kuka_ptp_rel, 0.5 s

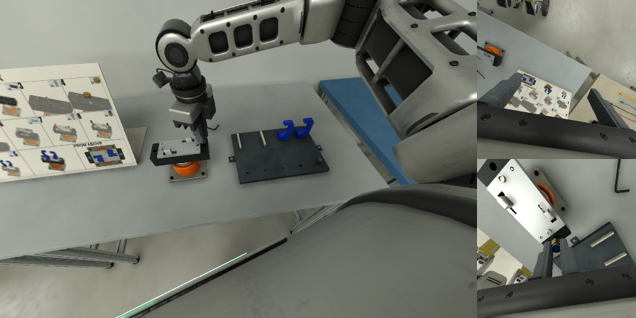R joints 101 24 -103 99 99 -80 -157, 424 -55 143, 0 0 -100, 77 -64 0, 13. L joints 2 142 16 78 141 -111 5, 325 393 495, 0 0 -100, 0 100 0, 110. Torso joints 454. Base. Head -23 54. Camera 107 -28 457, 54 -23 -81, -39 -92 0

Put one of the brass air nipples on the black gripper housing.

R: PTP_REL {A1 -2.07, A2 -0.03, A3 -0.01, A4 -0.05, A5 -2.02, A6 0.56, A7 -9.75}
R: GRIP(0.4)
L: PTP_REL {A1 -0.06, A2 0.01, A3 0.01, A4 -0.04, A5 0.00, A6 0.01, A7 -0.01}
